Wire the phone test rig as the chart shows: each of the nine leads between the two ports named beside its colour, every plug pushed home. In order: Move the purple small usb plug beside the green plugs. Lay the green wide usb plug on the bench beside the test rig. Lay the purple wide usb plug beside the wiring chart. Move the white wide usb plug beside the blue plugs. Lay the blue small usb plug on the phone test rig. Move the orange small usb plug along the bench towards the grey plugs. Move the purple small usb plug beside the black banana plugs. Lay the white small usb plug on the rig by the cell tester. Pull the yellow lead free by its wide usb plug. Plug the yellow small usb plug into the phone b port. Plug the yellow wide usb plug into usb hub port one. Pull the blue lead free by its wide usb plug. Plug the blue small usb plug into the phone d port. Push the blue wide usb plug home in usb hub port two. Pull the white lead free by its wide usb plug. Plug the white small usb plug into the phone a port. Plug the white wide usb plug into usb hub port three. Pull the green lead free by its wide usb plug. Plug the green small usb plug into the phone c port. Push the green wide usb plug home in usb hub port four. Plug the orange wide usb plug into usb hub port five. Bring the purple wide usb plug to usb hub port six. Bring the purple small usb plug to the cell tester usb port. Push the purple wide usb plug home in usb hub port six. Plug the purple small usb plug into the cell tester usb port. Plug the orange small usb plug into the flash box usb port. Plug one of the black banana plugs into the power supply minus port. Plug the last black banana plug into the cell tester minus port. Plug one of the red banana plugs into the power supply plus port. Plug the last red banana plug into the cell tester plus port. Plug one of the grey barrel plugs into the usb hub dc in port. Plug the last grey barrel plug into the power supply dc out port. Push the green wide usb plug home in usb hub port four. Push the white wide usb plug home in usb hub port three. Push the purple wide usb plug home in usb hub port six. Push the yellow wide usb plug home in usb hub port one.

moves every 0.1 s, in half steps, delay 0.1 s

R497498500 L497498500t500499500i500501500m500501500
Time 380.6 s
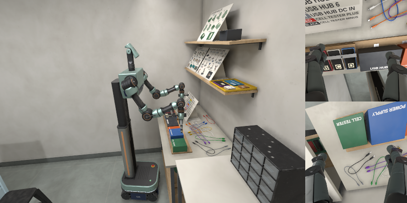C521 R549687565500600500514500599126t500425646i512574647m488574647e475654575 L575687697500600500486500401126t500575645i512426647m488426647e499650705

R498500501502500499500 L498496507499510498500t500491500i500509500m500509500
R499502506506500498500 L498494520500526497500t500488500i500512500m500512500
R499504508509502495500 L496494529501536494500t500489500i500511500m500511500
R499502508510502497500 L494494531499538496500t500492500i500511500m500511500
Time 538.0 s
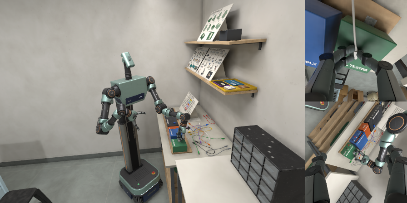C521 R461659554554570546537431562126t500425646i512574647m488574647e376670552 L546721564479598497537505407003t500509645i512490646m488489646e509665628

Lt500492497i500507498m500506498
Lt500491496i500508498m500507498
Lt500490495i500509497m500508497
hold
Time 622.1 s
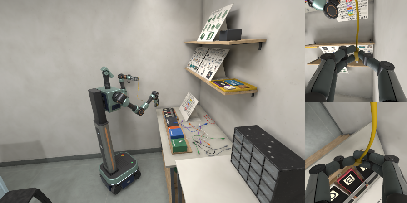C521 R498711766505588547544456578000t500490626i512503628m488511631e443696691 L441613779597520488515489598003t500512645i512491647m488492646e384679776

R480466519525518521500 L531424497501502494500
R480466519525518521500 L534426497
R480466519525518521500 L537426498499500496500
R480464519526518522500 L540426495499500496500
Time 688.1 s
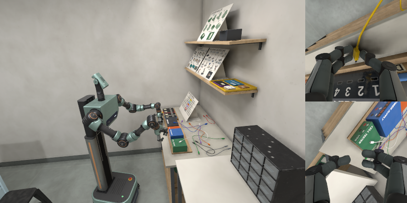C521 R509693537540586531555451567021t500481629i512519631m488519631e423689532 L508740685514597481542512590014t500516645i512485646m488485647e421690704

hold
Lt500500501
hold
L496500498498500501500
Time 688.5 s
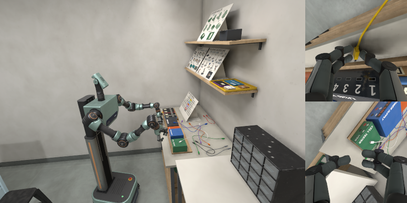C521 R509693537540586531555451567021t500481629i512519631m488519631e423689532 L508740685518595475539517591013t500515645i512485646m488485647e419687707

L497500500491504505500t500501501
L498500504481508511500
L497500505475510513500
L497500505472510513500t500502500
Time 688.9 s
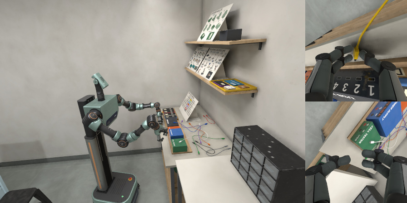C521 R509693536540586531555451567021t500481629i512519631m488519631e423689532 L508740685514594468540524588013t500515646i512485646m488485647e421687706

L496502501481506508500
hold
L495500497498502501500t500503501
hold
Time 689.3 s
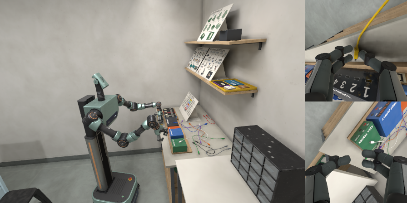C521 R509693537540586531555451567021t500481629i512519631m488519631e423689532 L508740686507589455542538582013t500515645i512485646m488485647e425686705

hold
L496502498t500500501i500502500m500503500
Lt500496501i500504501m500505500
Li500504500m500505500
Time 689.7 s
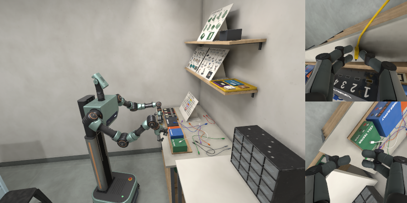C521 R509693537540586531555451567021t500481629i512519631m488519631e423689532 L508740686506589455542538582012t500515645i512486646m488486647e425686704

Lt500495500i500505500m500505500
Lt500501500i500506500m500501500
Lt500498499i500501499m500502499
Lt500495498i500503498m500505498
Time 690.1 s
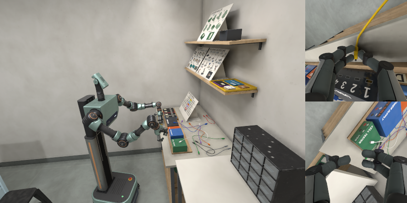C521 R509693537540586531555451567021t500481629i512519631m488519631e423689532 L508740685506589455542539582006t500512646i512489647m488489647e425686704

Lt500491496i500504497m500507497
Lt500491496i500506497m500508497
Li500506498
Lt500492497
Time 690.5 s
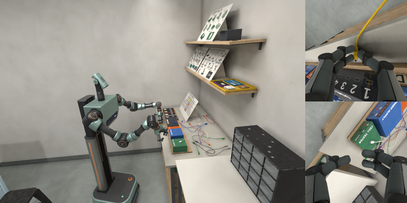C521 R509693536540586531555451567021t500481629i512519631m488519631e423689532 L508740685506589455542539582004t500510645i512489646m488489647e425686704

hold
hold
Lt500490496i500508497m500509496
Lt500485493i500512495m500514494
Lt500483491i500514494m500516493
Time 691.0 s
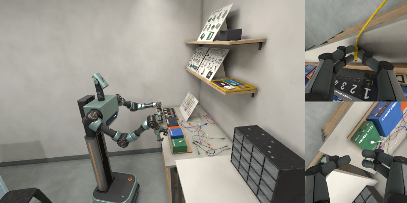C521 R509693536540586531555451567021t500481629i512519631m488519631e423689532 L508740685506589455543539582004t500510645i512489646m488489647e425686704

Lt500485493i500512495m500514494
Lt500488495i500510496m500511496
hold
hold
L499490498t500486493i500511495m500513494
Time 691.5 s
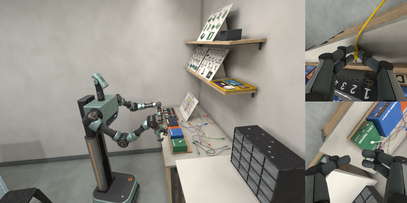C521 R509693537540586531555451567021t500481629i512519631m488519631e423689532 L508740685506589455542539582003t500510645i512489646m488490647e425686704

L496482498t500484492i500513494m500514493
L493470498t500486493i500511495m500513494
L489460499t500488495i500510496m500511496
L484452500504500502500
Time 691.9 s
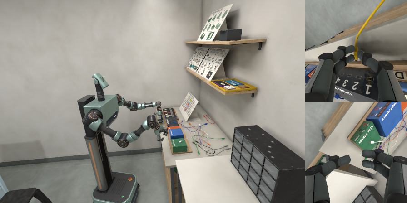C521 R509693537540586531555451567021t500481629i512519631m488519631e423689532 L508737685506589455542539582003t500510645i512490646m488490646e424685706

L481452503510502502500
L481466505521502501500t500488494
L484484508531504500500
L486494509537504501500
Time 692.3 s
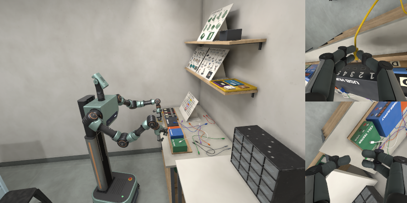C521 R509693537540586531555451567021t500481629i512519631m488519631e423689532 L505729686505592462543532584001t500509645i512491646m488490647e422681710

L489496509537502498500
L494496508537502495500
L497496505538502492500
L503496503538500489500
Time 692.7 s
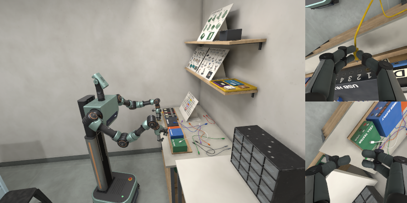C521 R509693536540586531555451567021t500481629i512519631m488519631e423689532 L503729689506599488545508589001t500509645i512491646m488490647e422683709

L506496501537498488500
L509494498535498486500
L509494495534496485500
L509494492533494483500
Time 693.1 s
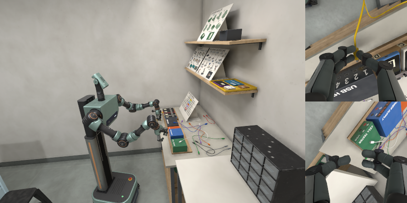C521 R509693537540586531555451567021t500481629i512519631m488519631e423689532 L505728690514598514544481588001t500509644i512491646m488490647e422690702

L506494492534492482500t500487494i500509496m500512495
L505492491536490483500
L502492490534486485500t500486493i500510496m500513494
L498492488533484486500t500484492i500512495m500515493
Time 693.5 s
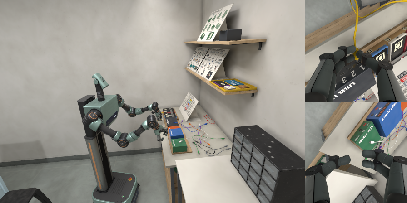C521 R509693537540586531555451567021t500481629i512519631m488519631e423689532 L507727689524589538535455582001t500508644i512491646m488490647e421700691

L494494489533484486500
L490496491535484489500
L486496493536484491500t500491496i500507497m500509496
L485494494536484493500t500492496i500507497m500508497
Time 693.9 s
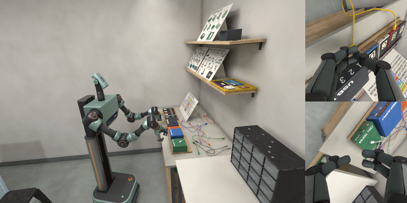C521 R509693536540586531555451567021t500481629i512519631m488519631e423689532 L506726688526575560521434572000t500502642i512496644m488496644e419709674

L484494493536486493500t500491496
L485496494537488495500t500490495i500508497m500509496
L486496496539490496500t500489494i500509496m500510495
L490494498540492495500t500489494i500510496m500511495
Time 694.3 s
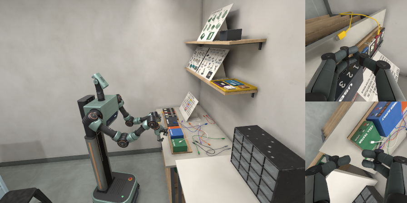C521 R509693536540586531555451567021t500481629i512519631m488519631e423689532 L504725687522556580512417555000t500502642i512496644m488496645e416713659

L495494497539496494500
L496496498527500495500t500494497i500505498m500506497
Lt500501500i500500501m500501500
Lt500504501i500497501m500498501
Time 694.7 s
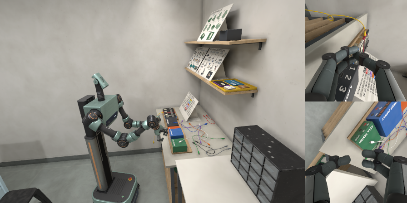C521 R509693536540586531555451567021t500481629i512519631m488519631e423689532 L503724687521534592508406533000t500502642i512496645m488497645e413715651

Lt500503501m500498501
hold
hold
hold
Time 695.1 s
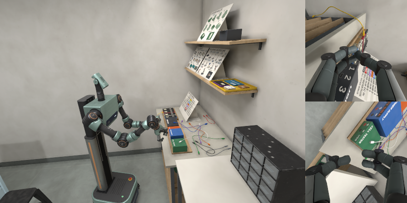C521 R509693536540586531555451567021t500481629i512519631m488519631e423689532 L503724687521533592507406532000t500505643i512494646m488495646e413715651

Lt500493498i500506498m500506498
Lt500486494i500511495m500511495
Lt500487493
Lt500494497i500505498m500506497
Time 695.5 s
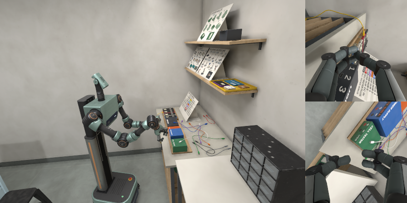C521 R509693536540586531555451567021t500481629i512519631m488519631e423689532 L503724687521533592507406532000t500502643i512495645m488496645e413715651

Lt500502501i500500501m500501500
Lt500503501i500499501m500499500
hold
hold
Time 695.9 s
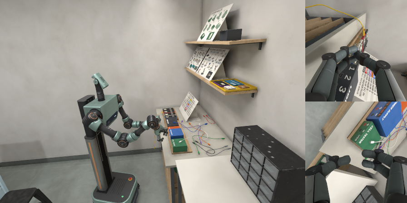C521 R509693536540586531555451567021t500481629i512519631m488519631e423689532 L503724687521533592507406532000t500504644i512495646m488496646e413715651

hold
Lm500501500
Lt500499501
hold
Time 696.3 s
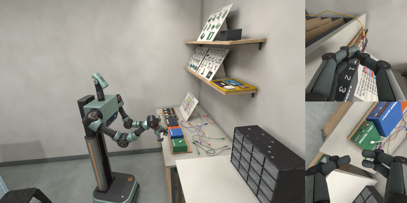C521 R509693536540586531555451567021t500481629i512519631m488519631e423689532 L503724687521533592507406532000t500504644i512495646m488495646e413715651

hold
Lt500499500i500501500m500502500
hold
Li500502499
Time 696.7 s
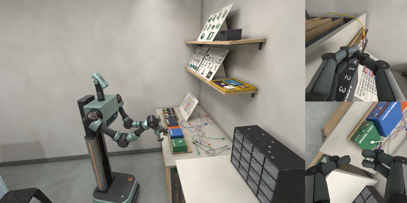C521 R509693536540586531555451567021t500481629i512519631m488519631e423689532 L503724687521533592507406532000t500504645i512494646m488495646e413715651

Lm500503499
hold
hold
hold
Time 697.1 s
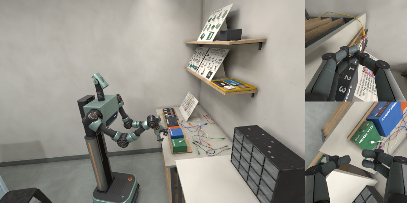C521 R509693536540586531555451567021t500481629i512519631m488519631e423689532 L503724687521533592507406532000t500504645i512495646m488496647e413715651

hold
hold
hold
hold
